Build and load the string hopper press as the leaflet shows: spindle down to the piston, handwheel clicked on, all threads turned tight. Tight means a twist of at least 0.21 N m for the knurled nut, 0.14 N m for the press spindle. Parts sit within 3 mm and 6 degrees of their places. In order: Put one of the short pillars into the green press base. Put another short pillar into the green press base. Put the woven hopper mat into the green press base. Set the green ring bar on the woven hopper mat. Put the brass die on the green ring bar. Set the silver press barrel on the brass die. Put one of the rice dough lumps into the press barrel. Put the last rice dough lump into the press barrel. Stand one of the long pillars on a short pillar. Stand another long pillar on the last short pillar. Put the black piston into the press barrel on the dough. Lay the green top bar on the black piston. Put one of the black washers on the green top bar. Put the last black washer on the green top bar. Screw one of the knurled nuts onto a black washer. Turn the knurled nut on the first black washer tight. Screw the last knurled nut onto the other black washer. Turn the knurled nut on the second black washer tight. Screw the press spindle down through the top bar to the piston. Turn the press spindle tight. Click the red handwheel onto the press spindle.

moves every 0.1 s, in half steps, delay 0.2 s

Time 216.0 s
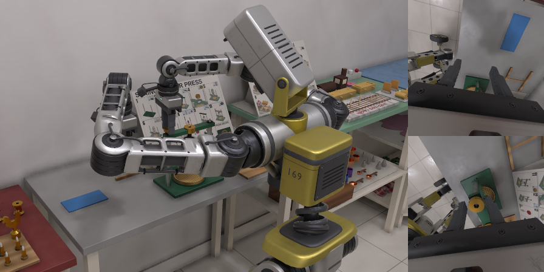C525 R474657602500600500438500578039e543607624 L442658561500600500439500580059e448622492

R499502498500392500500
R500500500500392500500e498506501
R500500500500390500500
R500500500500392500500
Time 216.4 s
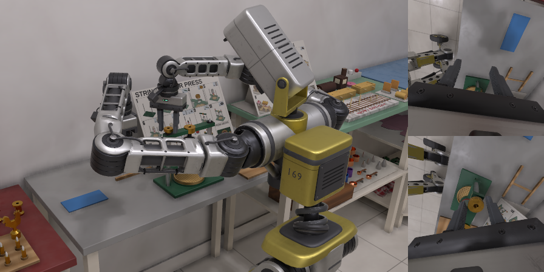C525 R474657602500600500402500519039e542609625 L442658561500600500439500580059e448622492

R500500500499392498500
R500500500500392500500
R500500500500392500500
R500500500500392500500
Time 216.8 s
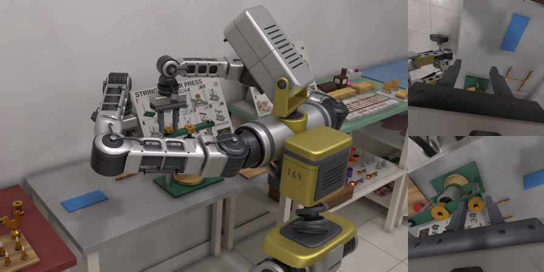C525 R474657602500600500419500442039e542611625 L442658561500600500439500580059e448622492

R500500500500392500500
R500500500500398500500
R500500500500436500500
hold
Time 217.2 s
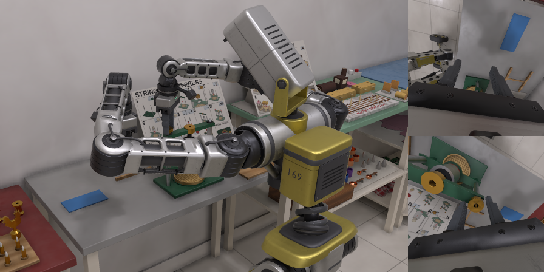C525 R474657602500600500495500400039e541613626 L442658561500600500439500580059e448622492

hold
R502500499500500500500
hold
R500500500
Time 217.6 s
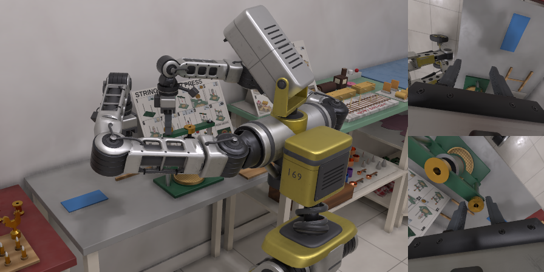C525 R474657602500600500505500400039e541613626 L442658561500600500439500580059e448622492

R498500501500508500461
R500500500500546500500
R500500500500586500500
R500500500500604500500
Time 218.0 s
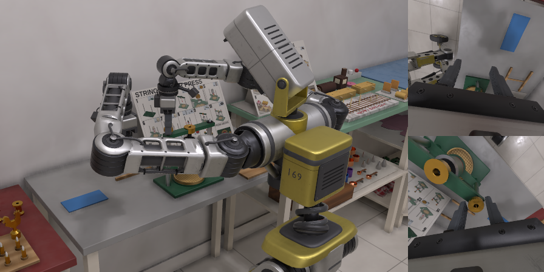C525 R474657602500600500498500400029e541613626 L442658561500600500439500580059e448622492

R500500500500608500500e502484496
R500500500500608500500
R500500500500608500500
R500500500500608500500
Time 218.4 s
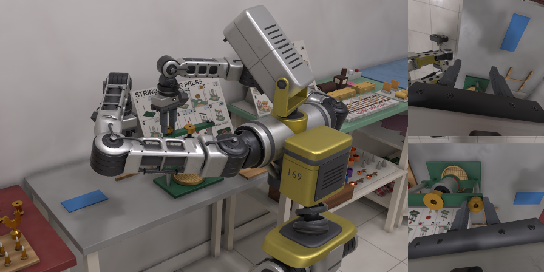C525 R474657602500600500429500429029e542611626 L442658561500600500439500580059e448622492

R500500500500608500500
R500500500500608500500
R500500500500608500500
R500500500500608500500
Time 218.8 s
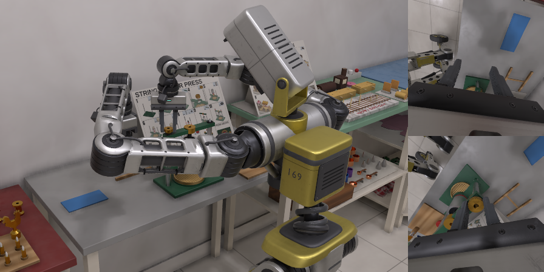C525 R474657602500600500400500502029e542609625 L442658561500600500439500580059e448622492

R500500500500608500500
R500500500500608500500
R500500500500610500500
R500500500500610500500e502482492
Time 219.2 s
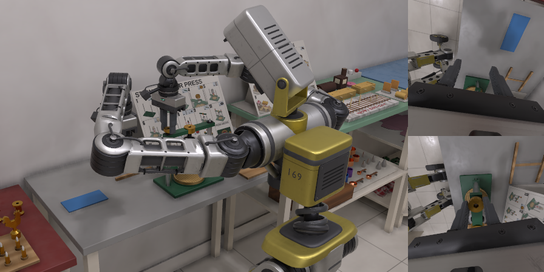C525 R474657602500600500433500574029e543607624 L442658561500600500439500580059e448622492

R500500500500608500500
R500500500500608500500
R500500500500608500500
R500500500500608500500
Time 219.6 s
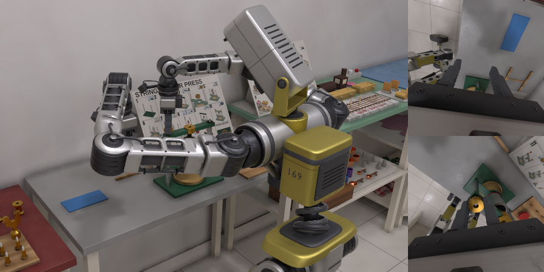C525 R474657602500600500518500598029e543603622 L442658561500600500439500580059e448622492

R500500500500608500500
R500500500500608500500
R500500500500608500500e503480486
R500500500500608500500
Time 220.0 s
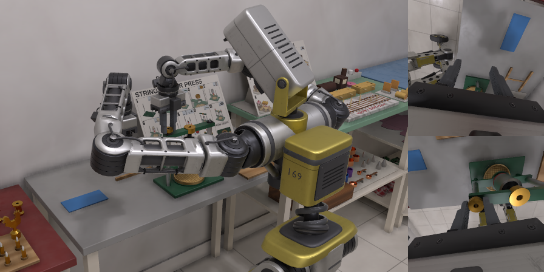C525 R474657602500600500583500555029e544601621 L442658561500600500439500580059e448622492

R500500500500608500500
R500500500500608500500
R500500500500608500500
R500500500500608500500
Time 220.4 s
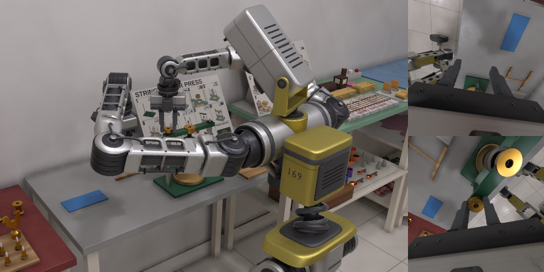C525 R474657602500600500599500488029e544597618 L442658561500600500439500580059e448622492

R500500500500602500500
R500500500500564500500
hold
hold
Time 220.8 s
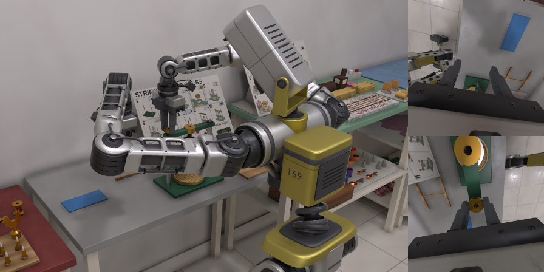C525 R474657602500600500562500422029e545594615 L442658561500600500439500580059e448622492

R500500500500500500500
hold
R500500500500494500510
R500500500500456500500
R500500500500418500500
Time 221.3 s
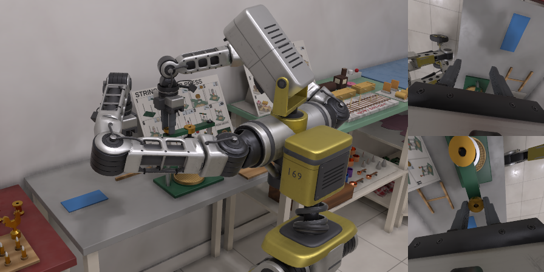C525 R474657602500600500562500422039e545594615 L442658561500600500439500580059e448622492

R500500500500400500500
R500500500500396500500
R500500500500396500500
R500500500500396500500
